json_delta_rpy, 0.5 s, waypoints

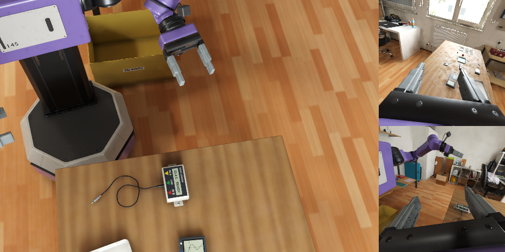R 441 -105 334, -13 99 -7, 93 15 34, 94. L 492 384 414, 97 11 -23, 12 -99 1, 72. Camera 1076 144 1374, -42 17 -89, 32 95 2

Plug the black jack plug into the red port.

{"right": {"position": {"x": -0.1, "y": 0.0, "z": 0.2}}, "left": {"position": {"x": 29.2, "y": -49.4, "z": -103.2}, "rotation": {"roll": -16.2, "pitch": 14.1, "yaw": 11.4}, "grip": 0.63}}
